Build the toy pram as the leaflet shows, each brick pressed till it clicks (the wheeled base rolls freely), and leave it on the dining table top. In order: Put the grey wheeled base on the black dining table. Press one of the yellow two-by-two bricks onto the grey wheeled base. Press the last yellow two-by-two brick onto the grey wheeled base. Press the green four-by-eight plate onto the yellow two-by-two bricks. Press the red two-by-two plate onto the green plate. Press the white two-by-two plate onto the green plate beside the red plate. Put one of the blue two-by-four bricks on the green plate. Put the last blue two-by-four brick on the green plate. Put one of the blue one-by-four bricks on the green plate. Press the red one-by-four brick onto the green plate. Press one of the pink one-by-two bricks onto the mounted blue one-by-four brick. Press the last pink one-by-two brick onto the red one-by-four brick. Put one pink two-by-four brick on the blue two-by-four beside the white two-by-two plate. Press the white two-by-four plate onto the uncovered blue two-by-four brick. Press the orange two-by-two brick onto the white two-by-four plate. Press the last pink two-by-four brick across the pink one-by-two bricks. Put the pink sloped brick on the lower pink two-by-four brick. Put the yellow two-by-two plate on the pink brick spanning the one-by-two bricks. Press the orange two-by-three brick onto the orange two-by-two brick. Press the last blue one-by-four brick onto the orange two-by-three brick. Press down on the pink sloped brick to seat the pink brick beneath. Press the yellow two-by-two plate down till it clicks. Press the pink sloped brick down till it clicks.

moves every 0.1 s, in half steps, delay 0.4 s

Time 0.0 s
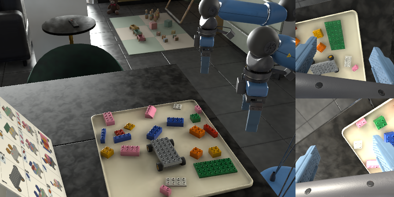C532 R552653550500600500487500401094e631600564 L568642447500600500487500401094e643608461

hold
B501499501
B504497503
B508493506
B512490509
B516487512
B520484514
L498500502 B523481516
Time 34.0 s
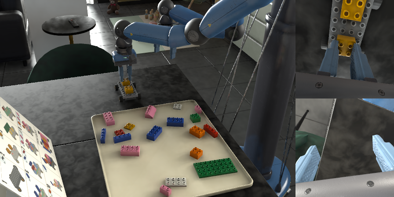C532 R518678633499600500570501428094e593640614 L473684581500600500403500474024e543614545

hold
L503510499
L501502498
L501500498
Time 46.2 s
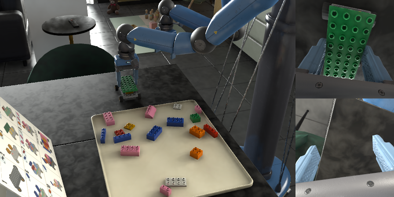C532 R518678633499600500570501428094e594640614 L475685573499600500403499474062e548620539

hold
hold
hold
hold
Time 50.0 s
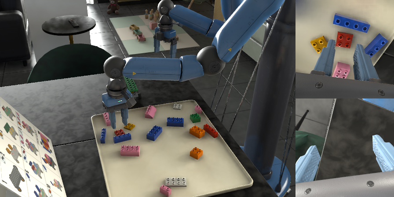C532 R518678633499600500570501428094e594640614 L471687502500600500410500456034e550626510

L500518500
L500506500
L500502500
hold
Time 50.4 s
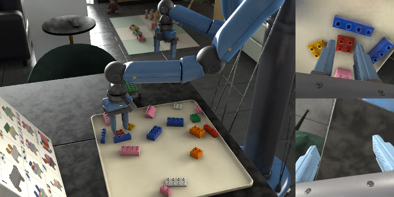C532 R518678633499600500570501428094e594640614 L471692502500600500410500456034e550626510

hold
hold
hold
L502486501
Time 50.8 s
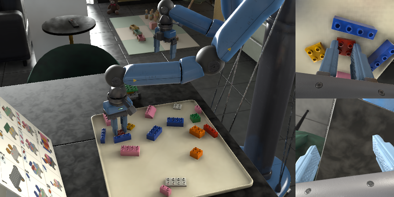C532 R518678633499600500570501428094e593640614 L471695502500600500410500456024e550626510

L503470505
L501460523
L502458545500502500500
L504466571500506500500
L506476590500508500500
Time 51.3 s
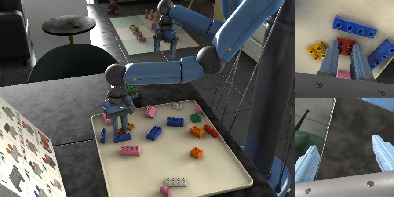C532 R518678633499600500570501428094e594640614 L471693502500600500410500456024e550626510

L508478604500510500500
L508478610500512500500
L509478613502512501500
L509476613502512501500
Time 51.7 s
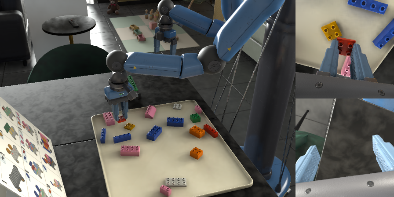C532 R518678633499600500570501428094e593640614 L472685514500600500409500459024e552627513

L510478611501512498500
L507478607501510498500
L505480599502508501500
L506484584502506501500
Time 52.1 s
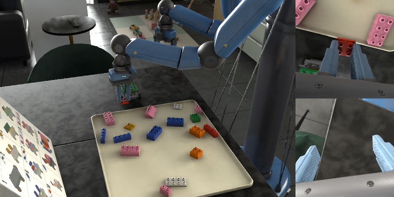C532 R518678633499600500570501428094e593640614 L474680538499600500406499467024e552627523

L506498563
L504510546
L501516523
L501518509
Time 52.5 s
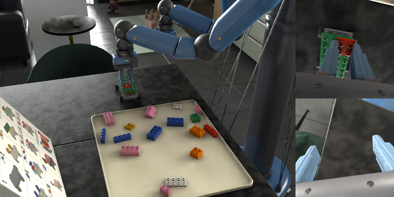C532 R518678633499600500570501428094e594640614 L475676561500600500404500473024e550624532

L500512500
hold
hold
hold
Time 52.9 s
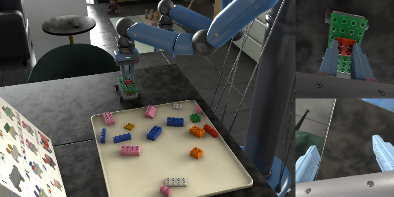C532 R518678633499600500570501428094e594640614 L476678569500600500403500474024e549622537

hold
L500502500
L503506499
L503506499
L500508500
L500510500
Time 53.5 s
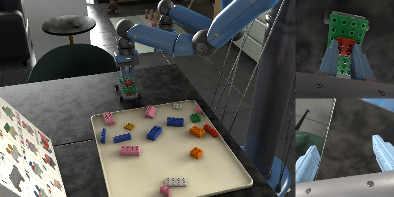C532 R518678633499600500570501428094e594640614 L476679569500600500403500474024e549622537

L503514499
L505518497
L506522496
L505522497
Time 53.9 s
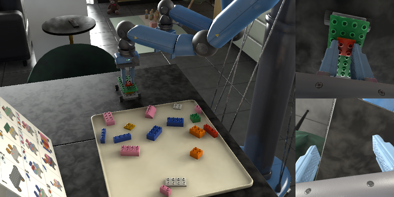C532 R518678633499600500570501428094e593640614 L476681569500600500403500474024e549622537

hold
L503510499
L503502499
hold
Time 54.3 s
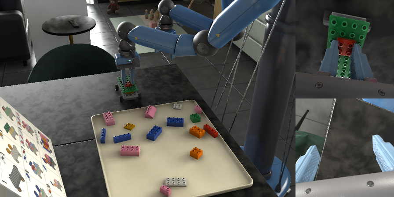C532 R518678633499600500570501428094e594640614 L476681569499600501403499474024e550623537

L500500500
hold
hold
hold
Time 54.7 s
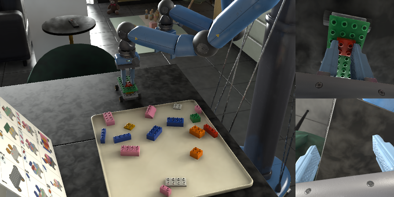C532 R518679633499600500570501428094e594640614 L476681569499600500403499474024e550623537

L502500501500500500510
L502500501500500500509
hold
hold
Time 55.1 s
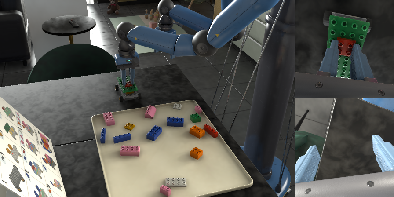C532 R518678633499600500570501428094e593640614 L476681569500600500403500474024e550623537

hold
L500500500
hold
hold
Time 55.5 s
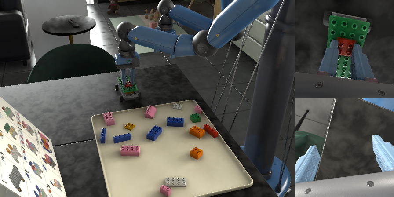C532 R518678633499600500570501428094e593640614 L476681569499600500403500474033e550623537

L501494498
L503486499
L513470494500502500500
L530460487500506500497
L561482469500514500500
L591512454498522499500
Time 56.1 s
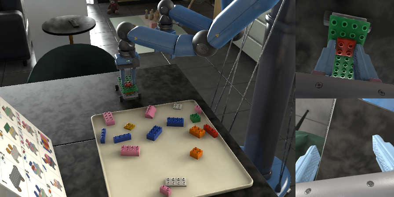C532 R518678633499600500570501428094e593640614 L476681569500600500403500474033e550623537

L606526447499528497500
L611528446501534498500
L610528448500536500500
L607528449498534499500
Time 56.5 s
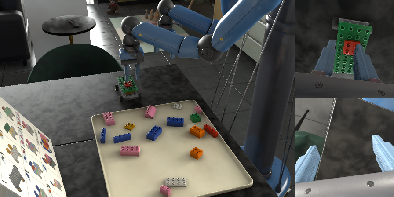C532 R518679633499600500570501428094e593640614 L483675566499600500402499479033e556628534

L598526452498528499500
L583522458499522497500
L561516469501514498500
L540510482500508500500
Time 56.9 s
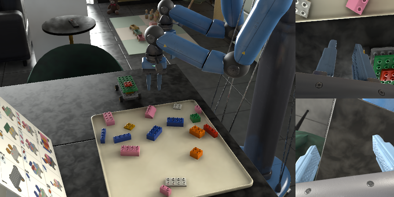C532 R518678633499600500570501428094e593640614 L507681554499600501400499503030e579639524

L520506492
L505502497
hold
hold
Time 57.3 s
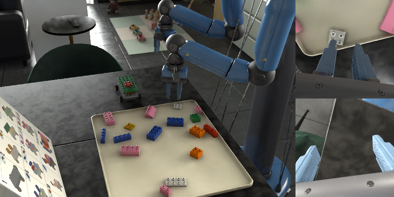C532 R518678633499600500570501428094e593640614 L525686545500600500402500520030e598642516

L501518498501502498500
L503536499
L503540499
L500532500500500500470
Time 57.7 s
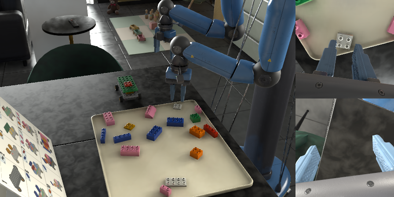C532 R518678633499600500570501428094e593640614 L527686544500600500402500522030e600642515

L500518500
L500508500
hold
hold
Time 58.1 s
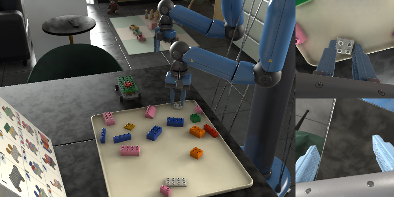C532 R518678633499600500570501428094e594640614 L528693544501600500403500523030e601642515

hold
hold
L500484500
L500466500
